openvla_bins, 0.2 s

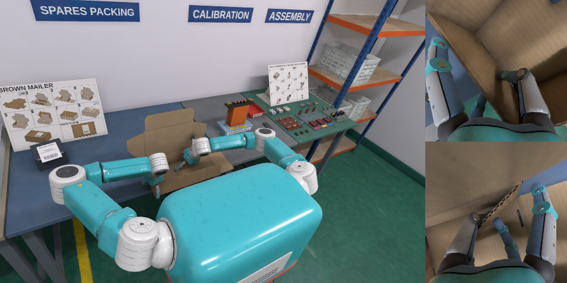R -134 97 1220, -42 34 84, 66 75 3, 0, tips 0 -11 124, 76 0 122, 0 1 120, -76 0 122. L -274 179 1069, -34 44 83, 82 -29 49, 4, tips 0 11 120, 89 0 114, 0 -6 119, -76 0 122. Base. Camera 1663, 14 -77 -63

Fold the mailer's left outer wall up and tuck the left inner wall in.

128 128 128 128 128 128 0 128 128 128 128 128 128 128 128 128 128 128 128 129 127 125 135 118 110 0 128 129 129 129 128 128 128 126 130 128 128 128 128 128 128
